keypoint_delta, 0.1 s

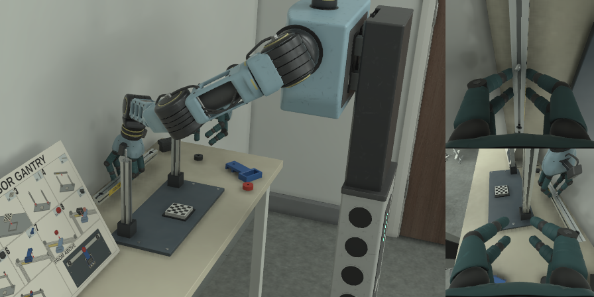R -22 796 1910, -41 57 -71, -86 0 50, 32, tips 19 -24 131, 19 24 131, -19 24 131, -19 -24 131. L -241 882 1791, -20 98 7, 91 21 -36, 13, tips 19 14 129, 19 -15 130, -19 -15 130, -19 15 130. Base. Camera 924, 2 40 92, 100 -4 0

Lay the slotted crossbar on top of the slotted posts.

R500500500504500498496500502t500501500i500500500m500500500r500500500 L511449494489497505512502495t500472483i500541469m500542468r500458467 B500500500
